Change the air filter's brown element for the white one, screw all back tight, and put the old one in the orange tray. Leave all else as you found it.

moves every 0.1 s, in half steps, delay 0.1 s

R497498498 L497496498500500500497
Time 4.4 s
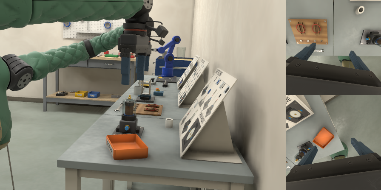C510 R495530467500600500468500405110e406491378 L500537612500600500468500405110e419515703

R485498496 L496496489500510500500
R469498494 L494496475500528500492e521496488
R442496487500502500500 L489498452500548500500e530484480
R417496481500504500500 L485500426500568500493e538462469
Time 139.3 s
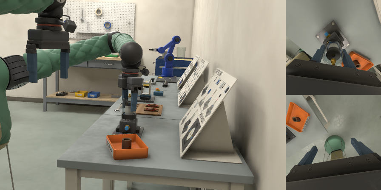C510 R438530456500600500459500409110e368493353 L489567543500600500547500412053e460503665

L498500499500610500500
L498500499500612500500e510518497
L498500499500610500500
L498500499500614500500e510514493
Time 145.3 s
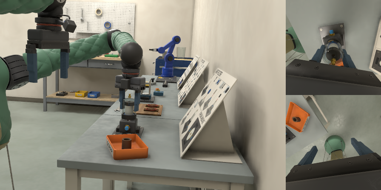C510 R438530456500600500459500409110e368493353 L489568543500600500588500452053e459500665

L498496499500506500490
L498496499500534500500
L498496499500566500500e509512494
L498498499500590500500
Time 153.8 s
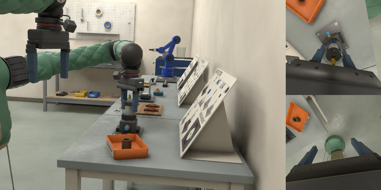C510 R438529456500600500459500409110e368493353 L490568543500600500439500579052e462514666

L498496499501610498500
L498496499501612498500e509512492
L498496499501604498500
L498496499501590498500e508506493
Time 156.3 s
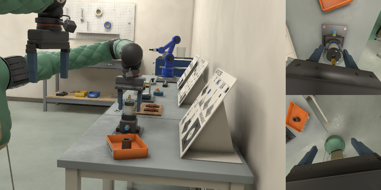C510 R438530456500600500459500409110e368493353 L490568543500600500401500513062e462512666

L498496499500390500500e503488492
L498498499500390500500
L498496499501390498500e503488492
L497496500501388498500
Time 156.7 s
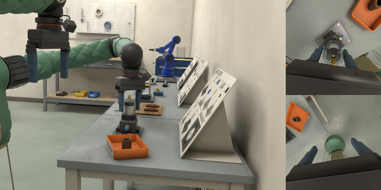C510 R438530456500600500459500409110e368492353 L490569543500600500424500435062e461509666

L496496499500392500500e502486491
L498498499500390500500
L498496499500390500500e503484490
L497498500500390500500
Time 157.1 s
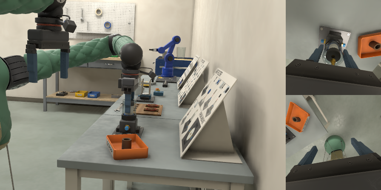C510 R438530456500600500459500409110e368493353 L490569543500600501497501400062e461506666

L497496500498390499500e500486493
L497498500498392499500
L498496499500402500500
L498496499500420500500e504488488
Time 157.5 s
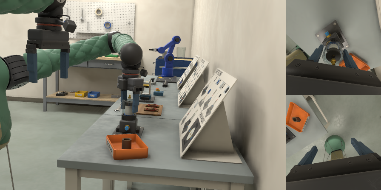C510 R438530456500600500459500409110e368492353 L489569543500600500570500429062e460503666

L498496499500454500500
L497496500500484500500
L497498500
L497498500500500500460
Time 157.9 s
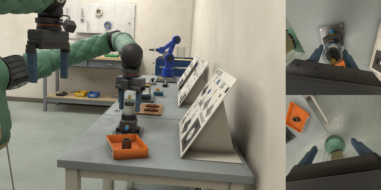C510 R438530456500600500459500409110e368493353 L489568543500600500588500452062e459501665

L498498499500500500460
L498496499501500498460
L498496499501500498460
L498496499500504500490
L498496499500520500490
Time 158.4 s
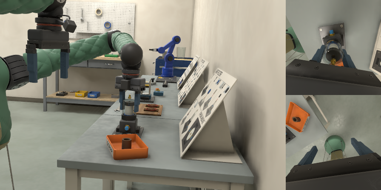C510 R438530456500600500459500409110e368493353 L489569543500600500588500452052e459501665

L498496499501540498490
L498496499500570500500e509510494
L498496499500596500500
L498496499500610500500e509514494
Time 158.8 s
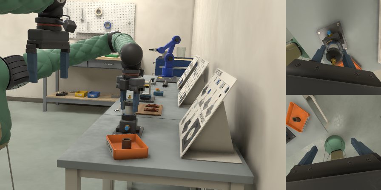C510 R438530456500600500459500409110e368493353 L489569543500600500570500428052e460503665

L498496499500610500500
L498496499500610500500e510514493
L498496499500612500500
L498496499500610500500e510516493
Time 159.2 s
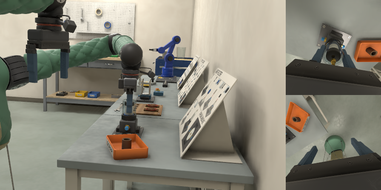C510 R438529456500600500459500409110e368493353 L489569543500600500495500400052e460506666

L498496499500610500500
L498496499500608500500e509514494
L498496499500612500500
L498496499500612500500e509514494
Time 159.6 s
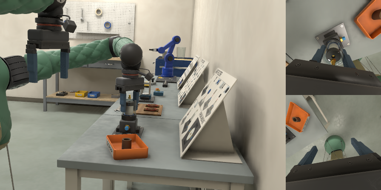C510 R438530456500600500459500409110e368493353 L489569543500600500423500436052e461509666

L498496499500612500500
L498496499500608500500e509512492
L498496499500610500500
L498496499500610500500e508512493
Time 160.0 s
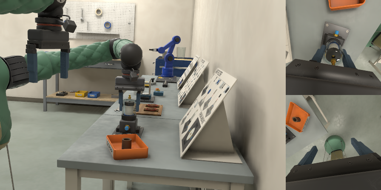C510 R438530456500600500459500409110e368493353 L489569543500600500401500515052e462512666

L498496499500612500500
L498496499500610500500e509512492
L498496499500610500500
L498496499500612500500e509512492
